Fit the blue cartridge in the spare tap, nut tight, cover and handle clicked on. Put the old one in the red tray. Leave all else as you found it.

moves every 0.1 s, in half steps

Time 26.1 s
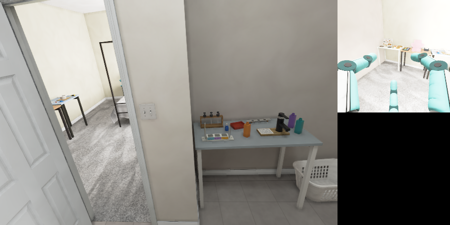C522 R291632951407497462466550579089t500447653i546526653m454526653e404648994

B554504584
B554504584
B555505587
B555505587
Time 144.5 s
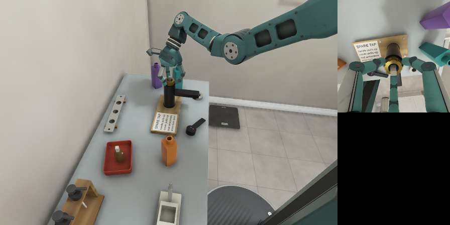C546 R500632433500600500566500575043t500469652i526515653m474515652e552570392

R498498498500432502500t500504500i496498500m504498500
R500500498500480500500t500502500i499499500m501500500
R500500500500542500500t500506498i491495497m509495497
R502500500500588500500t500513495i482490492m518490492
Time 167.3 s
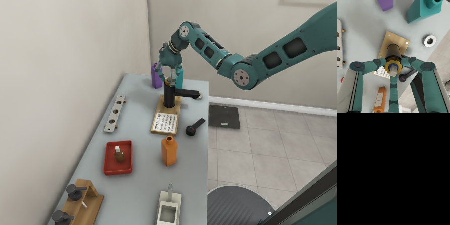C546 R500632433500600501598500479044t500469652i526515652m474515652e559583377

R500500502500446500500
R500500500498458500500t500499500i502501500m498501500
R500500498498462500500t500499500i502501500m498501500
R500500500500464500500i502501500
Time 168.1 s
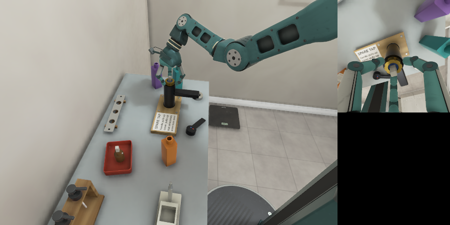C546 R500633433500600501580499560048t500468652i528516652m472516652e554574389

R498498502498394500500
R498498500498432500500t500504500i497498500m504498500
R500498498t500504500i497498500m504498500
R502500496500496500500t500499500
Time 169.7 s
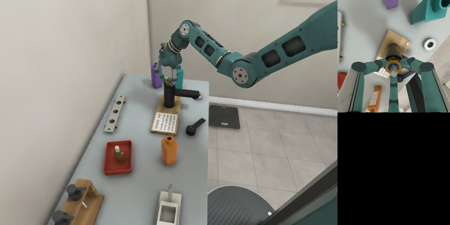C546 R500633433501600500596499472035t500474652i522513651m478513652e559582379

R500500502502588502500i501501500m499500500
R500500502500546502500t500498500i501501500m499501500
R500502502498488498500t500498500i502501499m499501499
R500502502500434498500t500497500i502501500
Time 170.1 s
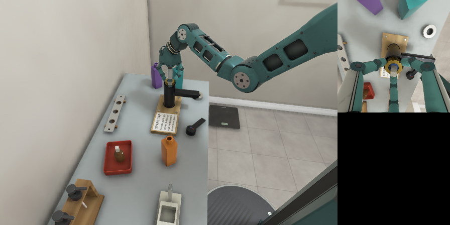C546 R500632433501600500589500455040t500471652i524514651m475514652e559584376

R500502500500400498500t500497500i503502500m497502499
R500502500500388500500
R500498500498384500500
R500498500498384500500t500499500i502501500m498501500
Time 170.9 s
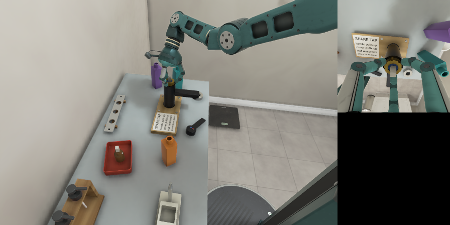C546 R500633433500600500551500586041t500471653i524514653m475515652e548564396

R502500498500506500500t500503499i497498499m502499499
R502500500500560500500t500511496i488493495m512493496
R500500500500594500500t500514495i485491493m515491494
R502500500500610500500t500514495i484491493m515491493
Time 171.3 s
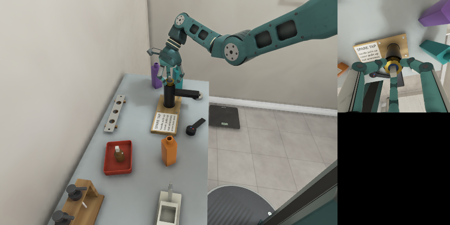C546 R500633433501600500584499555035t500473652i522513652m477513652e552571391

R500500500502612500500t500514494i484491492m516491492
R500498500502614500500t500515494i483490492m517490492
R500498500502614502500t500509497i490494496m510494496
R500498500502612502500t500501500i498499500m502499500
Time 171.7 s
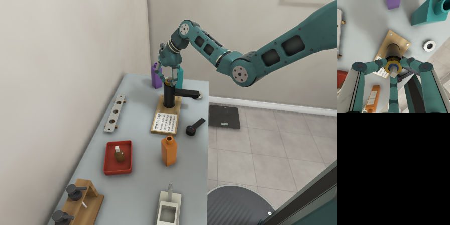C546 R500633433501600500597499476035t500473652i522513652m477513652e559582380

R498498500502596502500t500499500i501500500m499500500
R498498500500554502500t500498500i501501500m499501500
R498500500500502500500t500498499i502501499m499501499
R500502500500444498500t500497500m498501500
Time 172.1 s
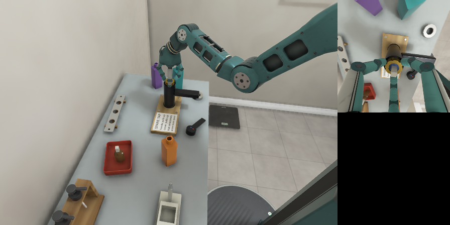C546 R500633433500600500588500452041t500471652i524514652m475515652e559584375

R502502500500404498500t500495500i505503500m496503500
R502500500498388500500
R500500500498386500500
R500500502500388500500
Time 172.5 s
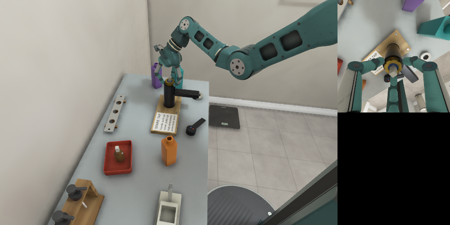C546 R500633433501600500596499529050t500466652i528516652m471517652e557578384

R498500502500388500500t500505500i496498500m504498500
R498498502498390500500t500505500i496498500
R498498500498404500500
R500498498498444500500t500505500i496498500m504498500
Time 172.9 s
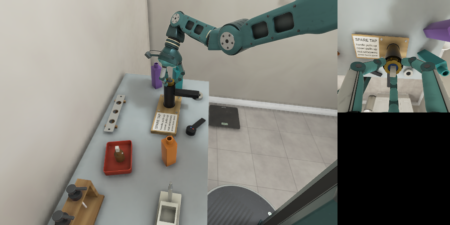C546 R500633433500600500552500585042t500471652i525514652m475515652e549564395

R502500498500494500500t500501500i499499500m501499500
R502500500500550500500t500510496i488493495m512493495
R502500500500590500500t500517492i479488489m521488489
R502500500500608500500t500513495i485492493m515491493
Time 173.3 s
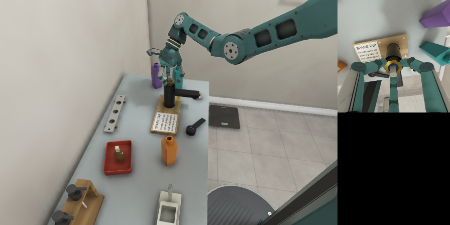C546 R500633433501600500582499558036t500473652i522513651m477513651e552570392

R500500500502612500500t500514494i484491492m516491492
R500498500502614500500t500517493i482489491m519489491
R500498500502614502500t500513495i486492493m515491493
R500498500502614502500t500503499i496498499m504498499
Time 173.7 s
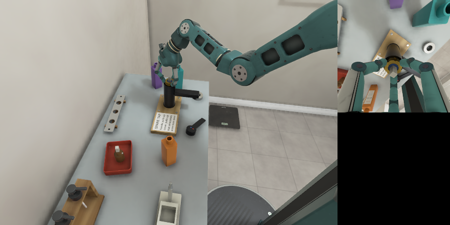C546 R500633433501600500598499481035t500473652i521512651m477513651e558581380

R500500500500464500500t500498500i501501500m499500500
Rt500498500i502501500m499501500
Rt500499500i502501500m498501500
Rt500498500i503502500m498501500
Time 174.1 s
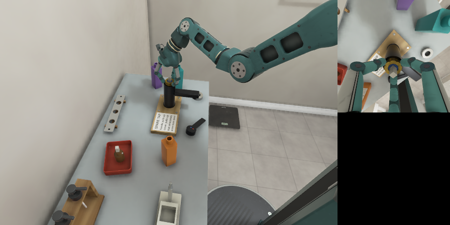C546 R500633433501600500600499507041t500471652i523514651m474515652e558580382

Rt500497500i503502500m497502500
hold
Rt500498500i503502500
R500500500498498500500i503502501
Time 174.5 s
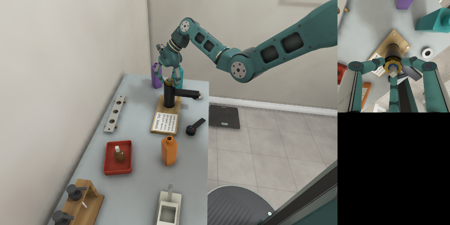C546 R500633433501600500600499507047t500468652i527515651m472516652e558580382

R500500500498498502500t500499500m499501500
R500498498t500499500i502501501
R500498496500484500500
R500498498500450500500
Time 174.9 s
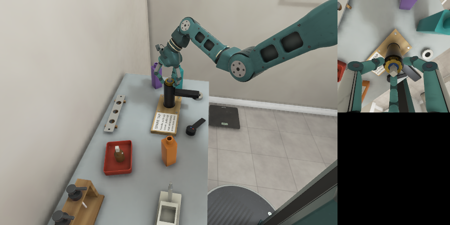C546 R500633432501600500599500516050t500467652i529517652m471517652e558579383

R500500500500422500500
R500500502500410500500
R498500502498408500500t500503500i497498500m503498500
R498500502498408500500t500507498i491495497m508495497
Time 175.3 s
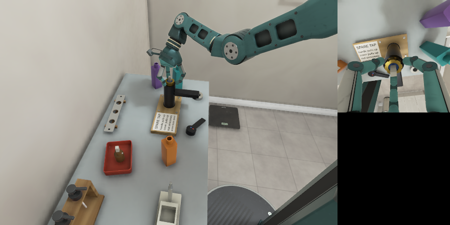C546 R500633433501600499569500572047t500468652i528516652m472516652e552570392

R500498498498426502500t500500501i499499500m500500501
R500498496500460502500t500503499i495497498m504498499
Rt500511496i486492494m513492495
Rt500514495i484491493m516491493
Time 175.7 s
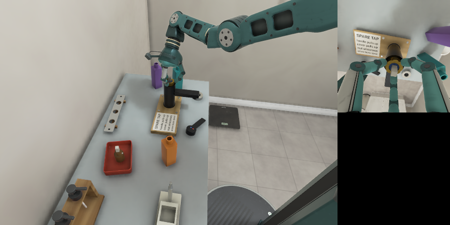C546 R500633433500600500548500588036t500474650i523514651m478513650e548562397

Rt500510497i486492494m513493495
R500498500t500504499i491495497m507496498
Rt500502500i493496498m504498499
R500498502t500501500i495497499m503498499
Rt500501500i496498499m502499499
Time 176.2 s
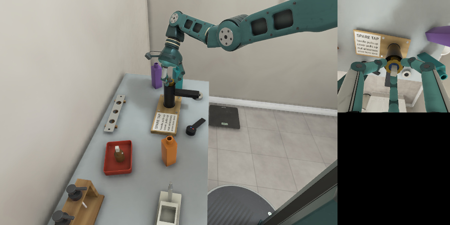C546 R500632433500600499548501587037t500473651i523514651m477513651e548562397

R500500500t500501500i497498499m501500500
R500502500t500499500
R500504500i498499500m501500500
hold
Ri499500500
Rm499500500
hold
Rt500507498i490494496m508495497
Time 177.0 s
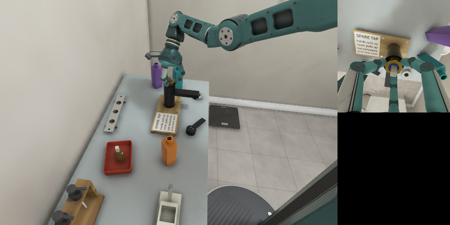C546 R500633433500600500549500587039t500472651i524514652m476514651e548561397

Rt500518492i477486487m523487488
Rt500529485i465480475m535480476
Rt500530483i463479472m536479473
Rt500529484
Rm535480474
hold
Ri464479473
hold
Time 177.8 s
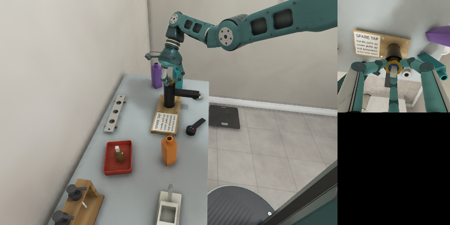C546 R500633433500600499549500587033t500475650i522512650m479512650e548561397

R500498500500510500500
R500498500500528500500
R500498500500544500500
R502498500500550500500
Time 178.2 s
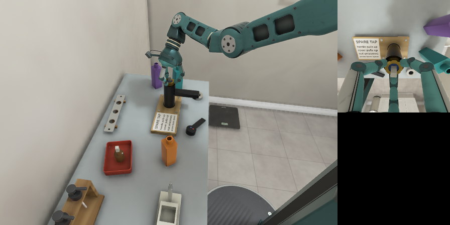C546 R500633433500600499566500575033t500475650i522512650m479512650e550566394

R500498500500548500500
R500498500500536500500
R500500498500492500500
hold
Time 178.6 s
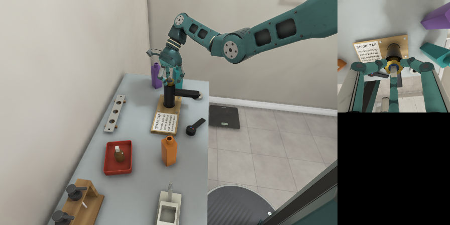C546 R500633433500600499570500571033t500475650i522513650m478512650e552569392

hold
hold
hold
R502500500500514500500
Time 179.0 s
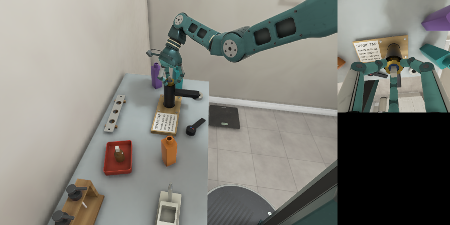C546 R500633433500600499571500570033t500475650i522512650m478512650e551569393

R502500500502528500500
R502500500502534500500
R502500500500534500500
R500500500500536500500
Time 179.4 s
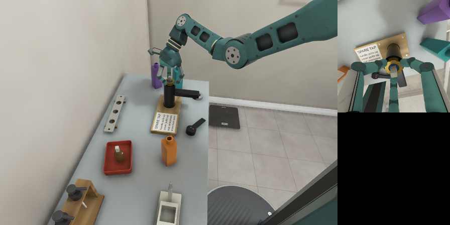C546 R500633433500600500583500555034t500475650i522513651m478513650e554573390

R500500500500536500500
R500500500500528502500
R500500500500498500500
hold
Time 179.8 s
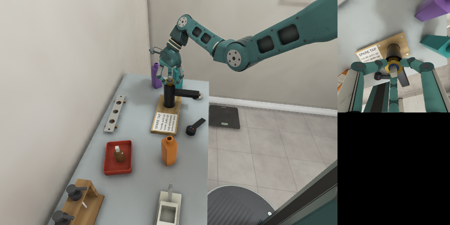C546 R500633433500600500585500552034t500475650i522513650m478513650e555574389

hold
hold
hold
R500500500500504500500
R500500500500500500500t500522489i471483482m529484482
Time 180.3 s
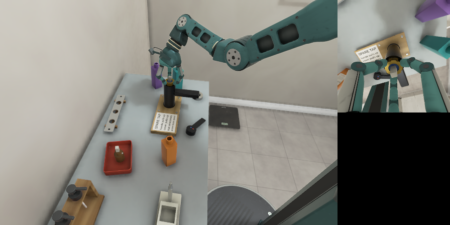C546 R500633433500600500585500552034t500475650i522513650m478513650e554574389

R500498500t500508497i489494496m511494496
R500498500500502500500t500499500i500500501m500500501
Rt500499500i501500500m499500500
Rt500499500i501501500m499501500
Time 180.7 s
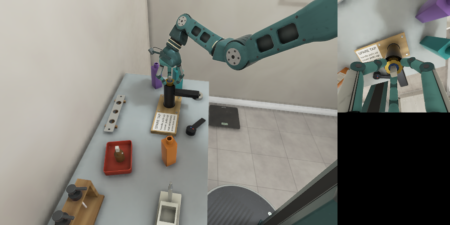C546 R500633433500600500585500553038t500472651i524514652m477513652e554573389

Rt500498499i501501499m499501499
Rt500495500i504502500m496503500
Rt500493501i506504500m494504500
Rt500495502i506503501m494503501
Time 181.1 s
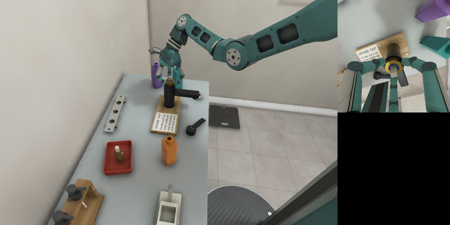C546 R500633433500600500585500552046t500468651i527516651m473516651e554573389

R500490498t500494502i506503501m494503501
R500474498t500492501i507504501m493504501
R500456500
R502442500
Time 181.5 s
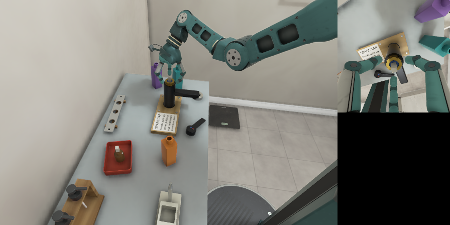C546 R500628433500600500585500552063t500460653i534520652m466520652e554574389

R508440504500504500500
R518448509500512500500
R531466516500520500500
R547488523500528500500
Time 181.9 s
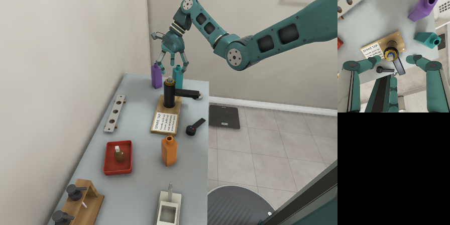C546 R503617434500600501589500545066t500458653i536521653m464521652e556574389

R559506527498534500500
R562516529498538500500
R562520529500538498500
R562524529500538498500
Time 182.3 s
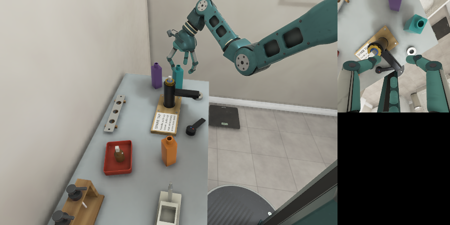C546 R516620440500600500598500521066t500458653i536521653m464521652e564579388

R562530531502540500500
R564540532502540500500
R562556529500538500500
R561574527500536500500
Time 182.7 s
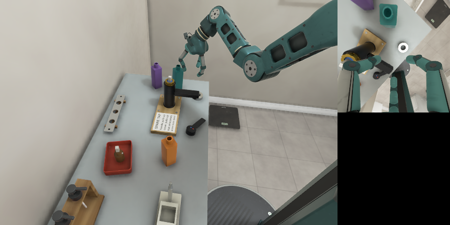C546 R529628447500600500600500492066t500458653i536521653m464521652e572583385

R553590525500532500500
R539600518502524498500
R525600513502516498500
R514592507502508500500
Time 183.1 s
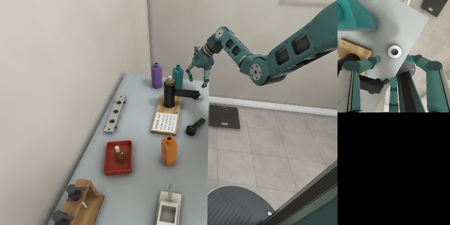C546 R538648451500600499596499473066t500458653i536521653m464521652e576585384

R506572502
R500552500
R498530502
R500514500500500500500
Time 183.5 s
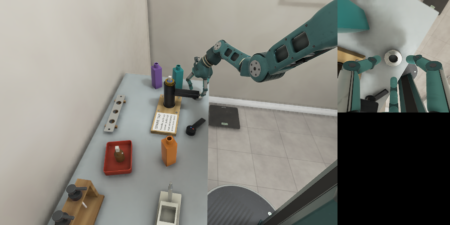C546 R539660451500600500596500472066t500458653i536521653m464521652e575583386

hold
hold
hold
hold
R498512502
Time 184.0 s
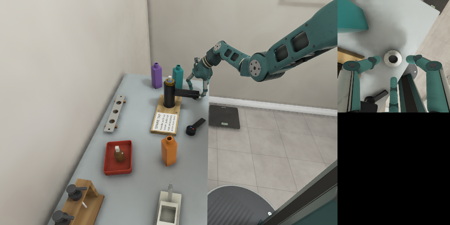C546 R539661451500600500596500472066t500458653i536521653m464521652e575583386

R496524504
R496534506
R498538504t500503500i497499500m502499500
R498532502t500509500i493496500m507496500
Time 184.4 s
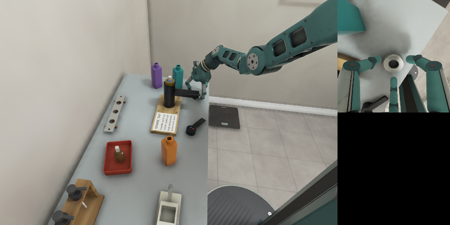C546 R538667452500600500596500472066t500458653i535520653m464521652e573579391

R500524500t500512500i489494500m510494500
R500512498t500503499i496498499m504498499
Rt500514495i482490493m518490493
R500502498t500526488i468482482m532482482
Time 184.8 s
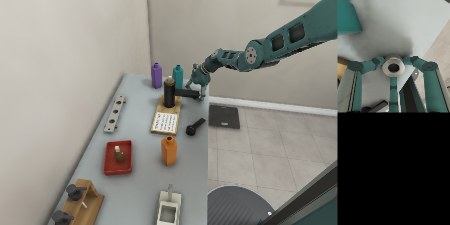C546 R538670452500600500596500472050t500467652i529517652m471517652e572577394

Rt500534483i459476472m541477473
Ri460477473
hold
hold
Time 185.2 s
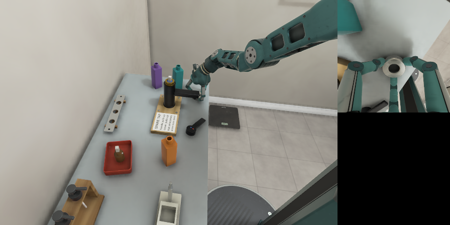C546 R538671452500600500596500472046t500469651i528516651m472516651e572577395

R500482500t500531485
R500462500
R498438498
R494418496
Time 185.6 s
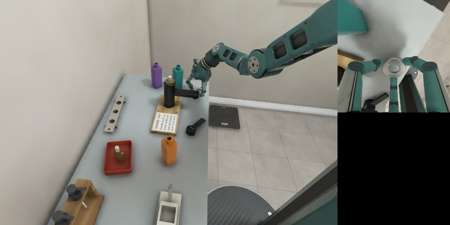C546 R538661452500600500596500472046t500469651i528516651m472516651e574581389

R484404491
R475396487
R461396482
R447404475
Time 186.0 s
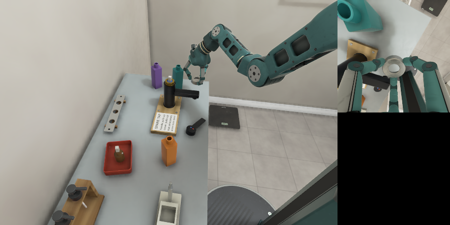C546 R532640449500600500596500472046t500469651i527516651m472516651e574585383

R434416468
R424426464
R414438459
R410448455500500500500
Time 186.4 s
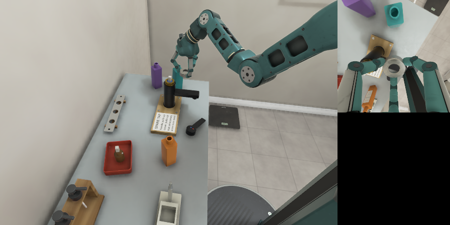C546 R515625441500600500596500472046t500469651i527516651m472516651e567584381

R416460457
R426470464
R445484475
R463498482
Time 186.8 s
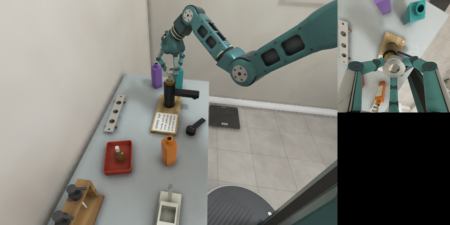C546 R501620434501600500596500472046t500469651i527516651m472516651e559581380

R480520491
R492534496
R500538500
R500532500
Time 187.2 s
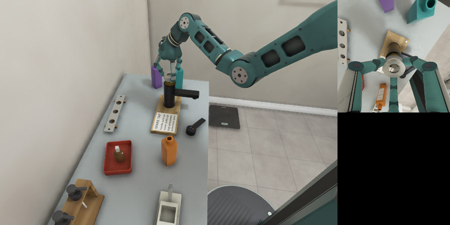C546 R499626433500600500596500472046t500469651i527516651m472516651e558582379

R500520500
hold
hold
hold
R502506500
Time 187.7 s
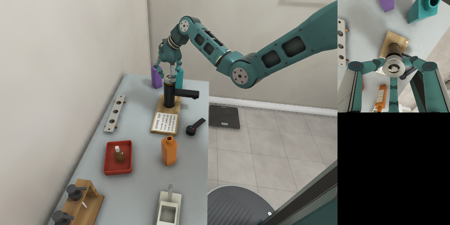C546 R499628433500600500596500472046t500469651i527516651m472516651e558582378

R502516500
R502522500
R500522500
R500520500
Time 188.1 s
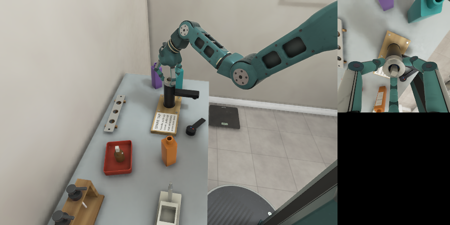C546 R500632433500600500596500472046t500470651i527516651m472516651e559583378

R500516500
R500516500
R500516500
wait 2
R500508500
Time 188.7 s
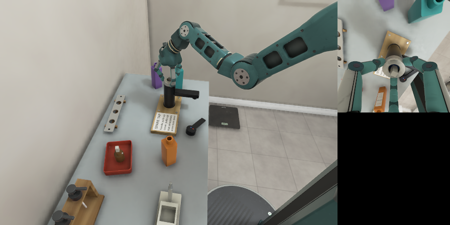C546 R500632433500600501596501472046t500470651i527516651m472516651e559583378

R500502500t500524490i468482482m532483483
R500500500t500508497i488493496m512494496
Rt500499500i500500501m500500501
Rt500499500i501500500m499500500
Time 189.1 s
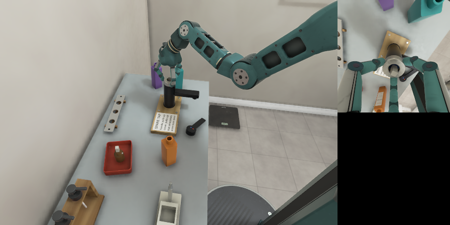C546 R500632433500600500596500472049t500468651i528516652m471517651e559583378

Rt500499500i501501500m499501500
Rt500499500i501501500m499501500
Rt500495500i505503500m496503500
Rt500492500i507504500m493504500
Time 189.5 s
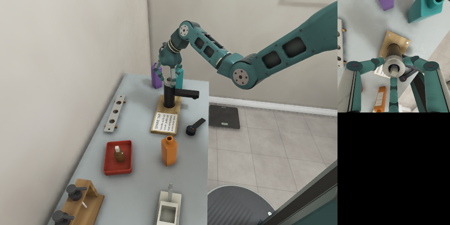C546 R500632433500600500596500472054t500465651i531518652m469518652e559583378

Rt500493501
R500498500i503502500m497502500
R500484500m499500501
R500464500
